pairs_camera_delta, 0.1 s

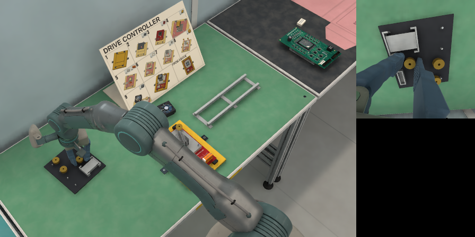R -369 152 1449, -4 62 79, -91 31 -29, 28. Base. Camera 1273, 1 -60 -80

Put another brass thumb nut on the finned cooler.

position x=+0 y=+0 z=-1 grip=-10
